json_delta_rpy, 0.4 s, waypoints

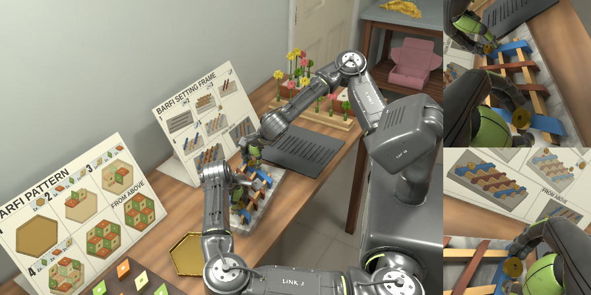R 461 -299 69, -1 -1 -100, 77 -64 0, 35, tips 14 22 124, 24 72 126, 7 72 125, -10 41 59, -22 41 53. L 447 -99 67, 0 1 -100, 3 100 1, 37, tips 16 -21 124, 25 -73 125, 7 -72 125, -10 -42 58, -22 -41 53. Base. Camera 158 746 932, 29 -75 -59, -95 -32 -7

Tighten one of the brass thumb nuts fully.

{"right": {"position": {"x": -0.7, "y": -3.4, "z": -0.6}, "rotation": {"roll": 0.4, "pitch": 0.2, "yaw": 42.6}, "thumb": {"thumb_x": 1.0, "thumb_y": -0.4, "thumb_z": 0.9}, "index": {"index_x": -0.7, "index_y": -0.1, "index_z": 0.1}, "middle": {"middle_x": 0.0, "middle_y": 0.7, "middle_z": 0.0}, "ring": {"ring_x": 0.0, "ring_y": -1.3, "ring_z": 7.2}, "little": {"little_x": 0.6, "little_y": -1.0, "little_z": 4.9}}, "left": {"position": {"x": -1.0, "y": -0.7, "z": 0.4}, "rotation": {"roll": -0.1, "pitch": -0.3, "yaw": 36.0}, "grip": 0.37, "thumb": {"thumb_x": -0.5, "thumb_y": -1.0, "thumb_z": 0.0}, "index": {"index_x": -1.6, "index_y": 0.7, "index_z": 0.1}, "middle": {"middle_x": 0.0, "middle_y": 0.1, "middle_z": 0.3}, "ring": {"ring_x": 0.0, "ring_y": 1.5, "ring_z": 5.0}, "little": {"little_x": 0.4, "little_y": 0.5, "little_z": 3.9}}, "base": {"forward": -0.1, "left": -0.1, "turn_left": 0.0}}
